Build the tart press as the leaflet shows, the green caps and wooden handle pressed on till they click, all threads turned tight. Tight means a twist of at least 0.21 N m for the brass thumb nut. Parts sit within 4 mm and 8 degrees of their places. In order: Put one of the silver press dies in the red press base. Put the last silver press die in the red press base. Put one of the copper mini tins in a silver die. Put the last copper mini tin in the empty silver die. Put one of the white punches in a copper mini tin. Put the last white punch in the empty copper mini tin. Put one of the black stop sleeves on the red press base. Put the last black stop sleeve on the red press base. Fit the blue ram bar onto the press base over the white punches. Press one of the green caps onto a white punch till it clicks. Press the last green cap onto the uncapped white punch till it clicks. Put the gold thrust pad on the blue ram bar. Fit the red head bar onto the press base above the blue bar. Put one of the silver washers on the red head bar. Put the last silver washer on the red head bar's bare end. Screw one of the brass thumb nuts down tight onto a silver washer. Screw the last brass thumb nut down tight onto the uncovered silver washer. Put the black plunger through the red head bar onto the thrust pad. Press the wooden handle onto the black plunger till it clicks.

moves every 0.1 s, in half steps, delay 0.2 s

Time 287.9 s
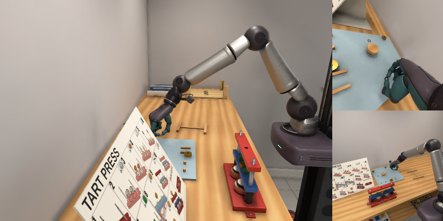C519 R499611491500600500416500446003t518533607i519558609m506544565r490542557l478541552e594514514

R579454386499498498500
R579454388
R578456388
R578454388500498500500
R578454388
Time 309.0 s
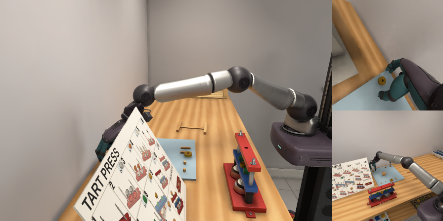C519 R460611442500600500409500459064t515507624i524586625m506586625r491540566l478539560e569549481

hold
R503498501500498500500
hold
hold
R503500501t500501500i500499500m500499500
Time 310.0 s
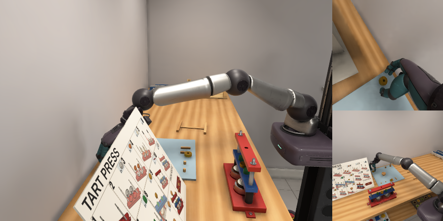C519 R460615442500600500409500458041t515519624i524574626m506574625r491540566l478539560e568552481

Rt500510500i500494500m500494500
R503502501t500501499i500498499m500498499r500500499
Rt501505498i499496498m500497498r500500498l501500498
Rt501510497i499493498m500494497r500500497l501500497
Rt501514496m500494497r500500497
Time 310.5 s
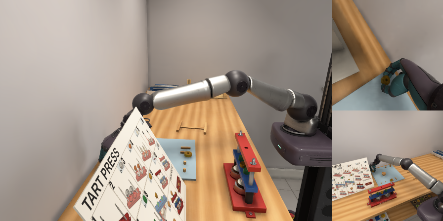C519 R460617442500600500409500458025t515525624i524565625m506565625r491540566l478539560e568552481

R508486503t501515496i499493498m499493498r500500497l501500497
R515468505500498500500i499492498r499500497
R534450510500494500500m499492498r499500497l500500498
R563442517498490501500t502515496r500500497l500500498
R593444522500486500500l500500498
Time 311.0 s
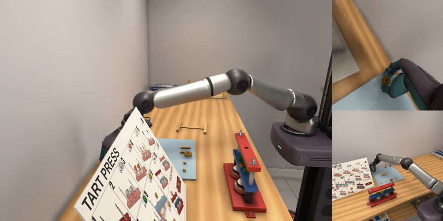C519 R461614443500600500410500457022t515527624i524563625m506564625r490540561l479539555e569548481

R618448525500482500500r500501497l500501498
R631452520500478500500l500501498
R637456513500474500500
R638456500500474500500
R637454487500472500500t501515496r500501499l500501499
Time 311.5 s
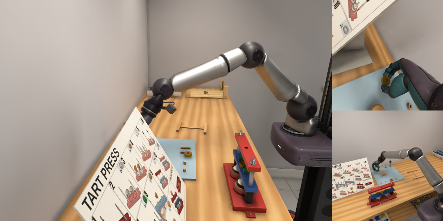C519 R481605447500600500415500448022t515527624i524563625m506563625r490541557l479540552e581527488

R636452473499472498500
R630452460501472497500
R624452445501472497500r499501499
R617452433502472499500
R612452424500474500500
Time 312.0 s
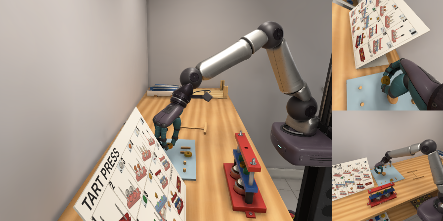C519 R508596442499600500426499432022t515527624i524562625m506563625r490542556l478541551e599510496

R609452417499474498500
R606452416499474498500
R605452412499472498500
R603452413500474500500
R603452413500474500500
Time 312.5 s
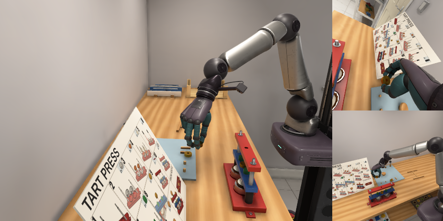C519 R532585424500600500442500418022t515527624i524562625m506563625r490542556l478541551e614503495

R603452415500474500500
R600454416500474500500
R592462424500476500500
R582478432500480500500
R563498448499484498500e508500484
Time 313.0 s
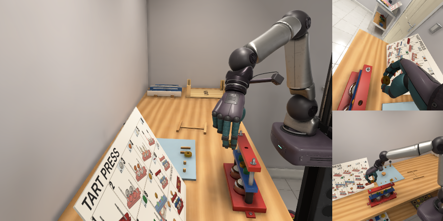C519 R552576406499600500458500409022t515527624i524562625m506563625r490542556l478541551e621500493

R543516467
R524522484497494499500
hold
hold
R503500501
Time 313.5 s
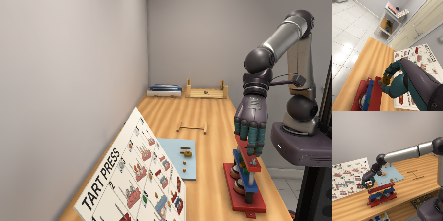C519 R561578399500600500465500406022t515527624i524562625m506563625r490542556l478541551e622500491

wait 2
R503500501
R503504503
R503508503t500515496r500501500
R502512504
R502514504
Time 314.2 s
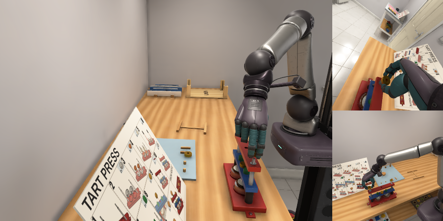C519 R561579398500600499465499406022t515527624i524562625m506563625r490542556l478541551e621501491

R502514504
R503512503
R503512501
R503510501
hold
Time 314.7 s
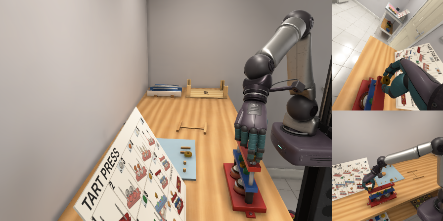C519 R561582399500600499465500406022t514527624i524562625m506564625r490543556l478541551e620501491

R502502504
R502500504
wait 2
R498500496t501509498i499495499m500495498
R498498490t500502500i500499500m500499500
R497498482t500498500i500502500m500502500
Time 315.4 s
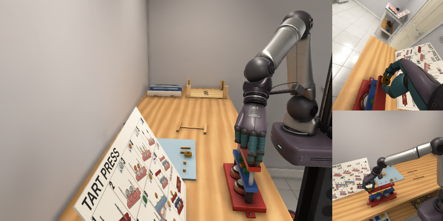C519 R561583399500600499465499406022t514527624i524562625m506564625r490543556l478541551e620501491

R499498477t500498500i500505500m500505500
R503500471t500496499i500511500m500511500r500499501l500499501
R507500469t501495499i500513500m500512500r500500503l501498503
R508498467t502498499r500499504l501498505
R507498465r500497504
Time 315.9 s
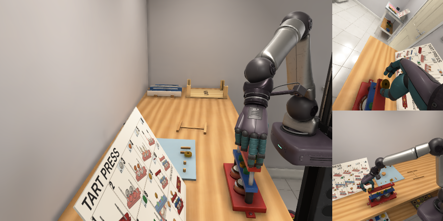C519 R561583395500600500465500406043t513513624i524570625m506571625r490542557l478541552e618502489

R499498461t503506500r500498504
R487496462t501509500m501500500r500498504l500500502
R470496473t498511500r500500502
R459498489t496511500r500500502l500500502
R460498512t494509500r500500502
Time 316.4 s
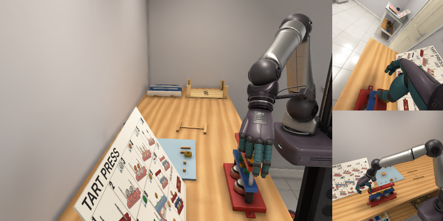C519 R560583387500600500465500406051t521511624i524577625m506577625r490539564l478539557e615504483

R470500532t492504500r500500502l501500502
R489498543t493499500
R507500545t494495500
R521500535t496491501
R530500525t499488501
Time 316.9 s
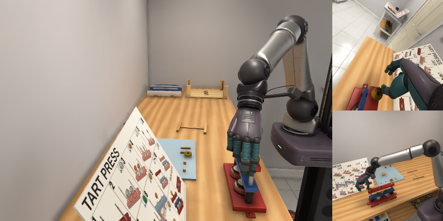C519 R555583391500600499465499406037t512526623i524577625m507577625r490540566l479539560e614504485

R533500512t503487501
R533500502t507489501
R529498492t509493501
R524498484t509498501
R518498475t508502501
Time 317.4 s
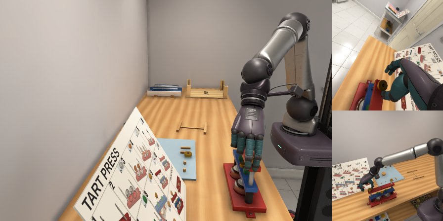C519 R560583394500600499465499406054t510508624i524577625m507577625r490540566l479539560e617503488

R509498470t506506501
R499500466t503507500
R486498467t501510500
R473498476t497509500
R461498490t495508500
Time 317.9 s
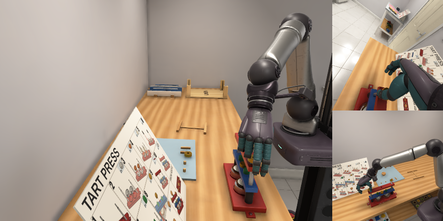C519 R561584388500600500465500406053t521510625i524577625m507577625r490540566l479539560e616504484

R462498513t494505499
R470500534t493502499
R489500543t493499499
R507500545t493494500
R521500537t495490501
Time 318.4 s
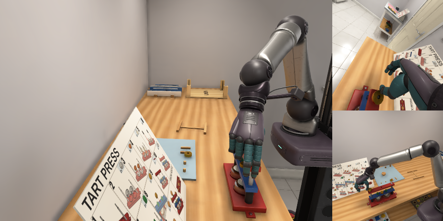C519 R555583389500600499465499406038t516525623i524577625m507577625r490540566l479539560e613505484

R528502527t499486502
R532502515t503485502
R532500504t507488501
R529498492t509493501
R524498486t509498501
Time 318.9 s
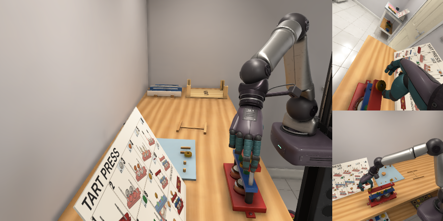C519 R558584395500600499465499406052t508510624i524577625m507577625r490540566l479539560e616503488

R519500477t508503501
R510500472t504505500
R500498468t502508500
R487498469t500508500
R471496477t498509500
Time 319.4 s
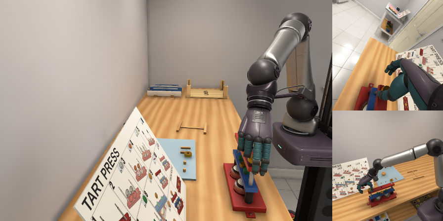C519 R562584390500600500465500406055t519507625i524577625m507577625r490540566l479539560e617503486

R461498490t496509499
R460498512t494507499
R470500534t492504499
R488500544t492500500
R507500545t493495500
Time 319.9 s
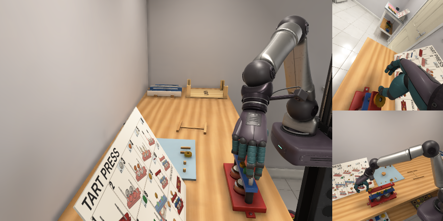C519 R556584388500600499465500406041t519522623i524577625m507577625r490540566l479539560e612505483

R520500537t495490501
R528502527t499487502
R532502515t502485502
R532502504t506487501
R530500494t509492501
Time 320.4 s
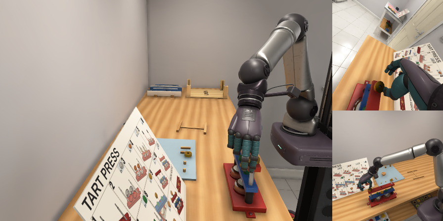C519 R557584394500600499465499406044t507518623i524577625m507577625r490540566l479539560e615504487

R524498486t510497501
R519498477t509502501
R514498475t506505500
R519498484t503508500
R524498501t501510500
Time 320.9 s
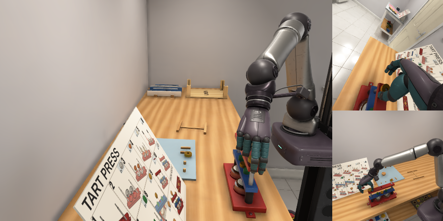C519 R562584391500600500465500406057t518505625i524577625m507577625r490540566l479539560e617503487

R511498537t498506500
R491498564t497505500
R483498559t497503500
R489498537t498502500
hold
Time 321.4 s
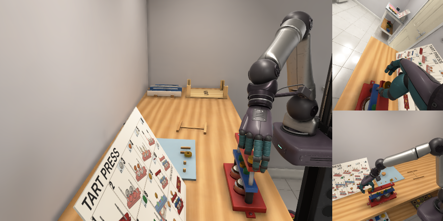C519 R562584397500600499465499406046t516516625i524577625m507577625r490540566l479539560e619501490

Rt499500500
hold
hold
R502498478
R501498454
R503500445
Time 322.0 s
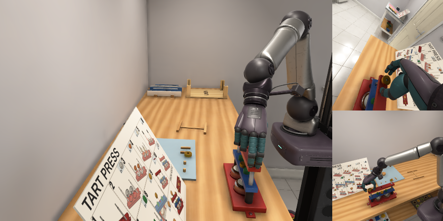C519 R562584399500600499465499406046t515516625i524577625m507577625r490540566l479539560e619501491

R502500452
R496498458
R485498463t499511499
R470498473t497513499
R459498489t495512499
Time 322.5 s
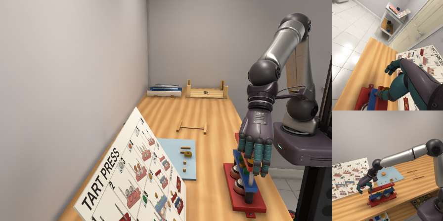C519 R562584389500600500465500406054t518508625i524577625m507577625r490540566l479539560e616503486

R460498514t494507499
R470500534
R493498542t500497500
R508498542t501495501
R523500534t501492501
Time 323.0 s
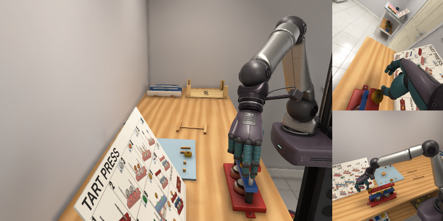C519 R555584389500600499465500406039t514523623i524577625m507577625r490540566l479539560e612506484

R530500525t503488502
R533500512t505487502
R535500501t508488502
R531500492t510494501
R526500483t510500500
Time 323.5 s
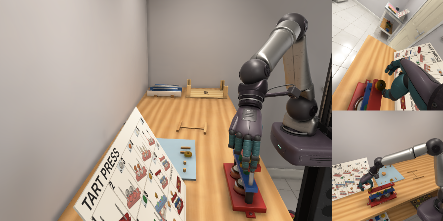C519 R558584395500600499465499406052t510511624i524577625m507577625r490540566l479539560e616503488

R518498475t508505500
R511498469t505508500
R500498468t501509500
R486498467t498510500
R471500477t497507499
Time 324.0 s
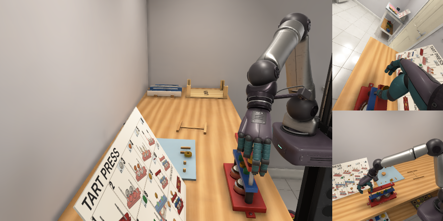C519 R562584390500600499465500406051t521512625i524577625m507577625r490540566l479539560e616504486

R462500492t495505499
R465500514t495503500
R474498532t494500500
R493498542t496498500
R508500542t496494500
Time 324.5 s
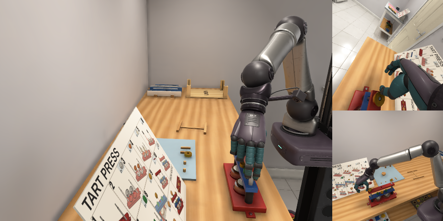C519 R556584387500600500465500406040t518522624i524577625m507577625r490540566l479539560e612506483

R523500536t497491501
R530500525t500488502
R534500514t503487502
R533500502t507489501
R531500492t509494501
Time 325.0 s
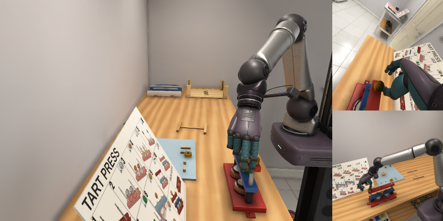C519 R557584395500600499465499406046t507517624i524577625m507577625r490540566l479539560e615503488

R526500483t510498501
R521498476t509503500
R513498469t507507500
R503498464t504511500
R488498464t501513500
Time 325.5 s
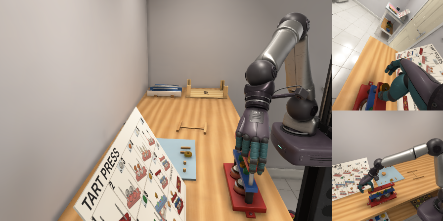C519 R561584392500600500465500406057t518505624i524577625m507577625r490540566l479539560e616503487

R471498466t498513500e480518467
R458498476t496511499e475520469
R452500509t495505499e475512491
R455498542t497499500
R479498571t498496500
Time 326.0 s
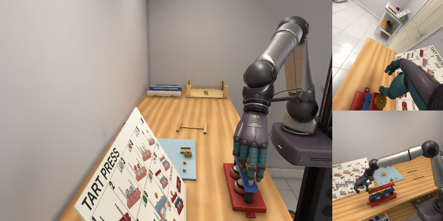C519 R557584385500600500465500406042t518520624i524577625m507577625r490540566l479539560e613506482

R512498577
R546498561
R565498538t499499500
R555498519
hold
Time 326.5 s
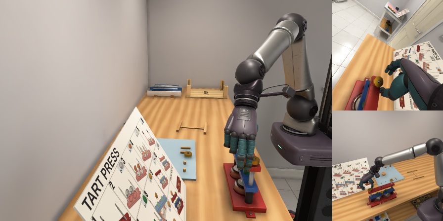C519 R556584397500600499465499406045t516517624i524577625m507577625r490540566l479539560e614503489

hold
hold
hold
R504498477
R503498454
R503498445
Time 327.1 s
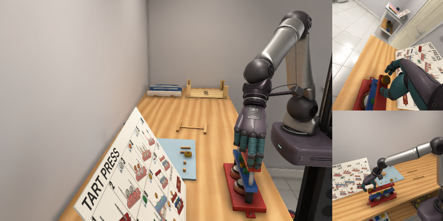C519 R561585399500600499465499406046t515517624i524577625m507577625r490540566l479539560e619501491

R502498452
R496498458
R484498461t499511500
R467498466t497513500
R454498478t495511499
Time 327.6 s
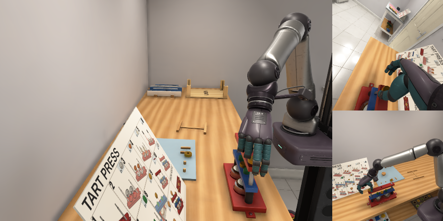C519 R562584389500600500465500406054t518509624i524577625m507577625r490540566l479539560e615504484

R446500511t494507499
R453498543t499499500
R479498571t501496500
R513498579
R547498563t501497500
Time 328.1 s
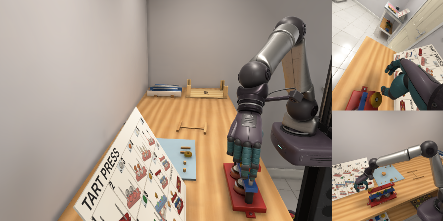C519 R553585389500600500465500406042t514520624i524577625m507577625r490540566l479539560e611506485

R565498538
R555500519
hold
hold
hold
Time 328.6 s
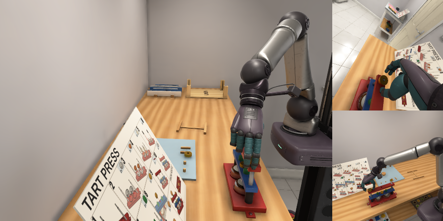C519 R561584399500600499465499406046t515517624i524577625m507577625r490540566l479539560e619501491

hold
Rt500506500i500494500m500494500
Rt500512500i500488500m500488500
Ri500488500m500488500
Rt500510500i500488500m500488500
Rt500509500i500495500m499500500
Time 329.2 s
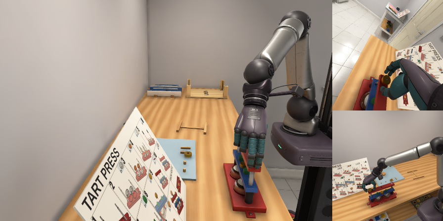C519 R562585399500600499465499406030t515524624i524568625m507569625r490540566l479539560e619501492

Rt500505499i499498499m499497498
Rt502520493i498491496m499490495r500501498l500500498
Rt503531487i497484494m499483493r500500497
R501498502500504500500t502524491i498487496m500486495r500500497l501500497
R501498502500530500500t502525490i498486495m500485494r500500497
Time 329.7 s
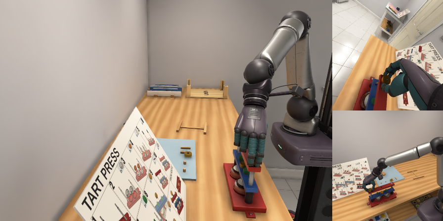C519 R562585399500600500465500406021t516529624i524564625m506565625r490540565l479539559e619501492

R501498502500558500500r500500497l501501497
R503498501500580500500i498486496r500500497
R503498501500588500500
R501496502500586500500t503527490m499484494r500501497l500500498
R502496504501582502500t504531487i496485494m499482492l500500498
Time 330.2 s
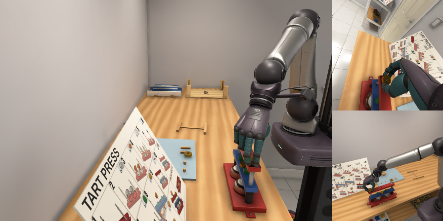C519 R562585399501600500433500426020t514529624i525562625m506565625r490540560l479540554e627500487

R502496504501578502500t505534485i496483493m499480491l500500498
R500496504501578502500t506536484i496482493m499479491r500501498l500501498
R500496504501576502500
R500496506501576502500m498479490l500501499
R500498506500576500500t507536484r499501499
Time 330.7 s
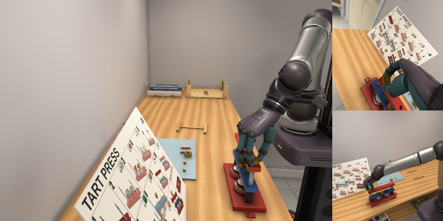C519 R562585398500600499404500472020t513529624i524562625m507565626r490541557l479541551e634501478

R500498506500576500500
R503498507502576499500
R503498507502576499500
R503498507502576499500t509536484m499478490r500501500l500501500
R504498509501572497500
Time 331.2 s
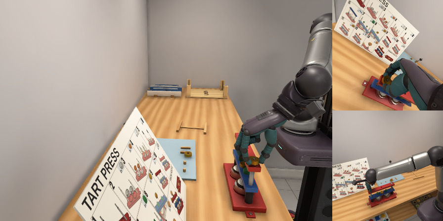C519 R561585398499600499403500523019t512530624i523561625m506566626r490542556l478541551e635505467

R506498509501554497500
Rt512536484m496477489
hold
R503498503500498500500t514536483m498476488
Rm503480490
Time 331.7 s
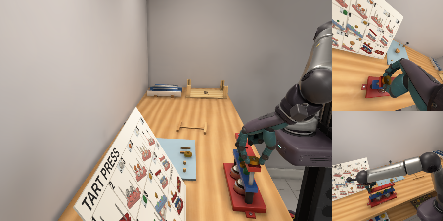C519 R561585398499600499415500553019t510530624i524561625m505566626r490543556l478542551e634510459

hold
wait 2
R501496497t508530488i497484494m499484493
R501494497t503512497i499494498m500493498
R501492497t500499500i500501500m500501500
R499486498t500497500i499503500m501503500
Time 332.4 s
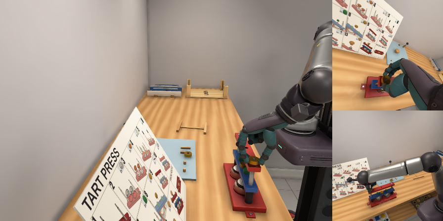C519 R561584399499600499414499551020t513529624i525563625m506564626r490543556l478542551e634510459

R499474503t501495500i499505500m501504499
R496462510499496498500t501486500i500515500m500513499r500499504l500500502
R485454532500490500500t501479500i499521500m500523498l501498505
R473454556500484500500t501484500m500516500r500497504l501496504
R460466583500476500500t501492500m500506500r500499505l501498505
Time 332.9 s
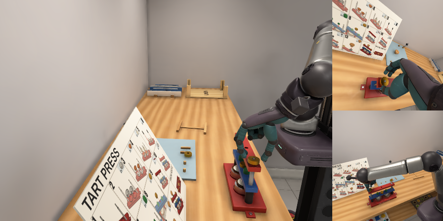C519 R561580399499600499414500550042t514519624i525574626m507575626r490542558l478542552e634509460

R449482603500470500500t501499500i500502500r500499505l500500503
R441498615500468500500r500501503l500501503
R439510620502466499500r500500502l500500502
R439518620502466499500
R439524620500464500500
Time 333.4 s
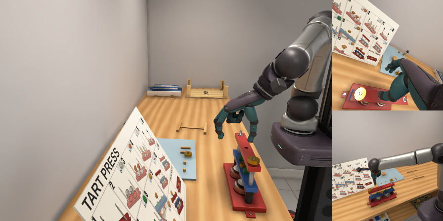C519 R551576417499600499406500534065t515507624i524587626m507586625r490541565l478540559e635502474

R439526620500466500500r500500501
R441528619500466500500
R440532617500466500500
R441540615501466502500
R445554609501468502500
